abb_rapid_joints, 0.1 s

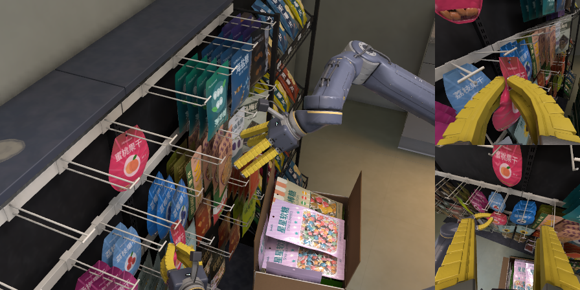R joints 116 9 -91 85 -143 95 -127, 729 67 1364, 79 6 -62, 0 -100 -9, 110. L joints 68 23 -50 37 -61 64 -113, 895 174 1097, 49 -87 -10, -86 -47 -18, 0. Camera 637 995 2135, 13 -77 -62, -99 -16 -1
T_ROB_R: MoveAbsJ [116.2,8.7,-91.5,85.0,-143.0,95.2,-126.6], vmax, fine, tool0;
T_ROB_R: g_MoveTo 110.1;
T_ROB_L: MoveAbsJ [68.0,23.2,-50.3,36.5,-60.7,64.1,-113.3], vmax, fine, tool0;
T_ROB_L: g_MoveTo 0.0;

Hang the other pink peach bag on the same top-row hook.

T_ROB_L: MoveAbsJ [65.3,27.9,-49.8,46.2,-60.9,63.2,-113.8], vmax, fine, tool0;
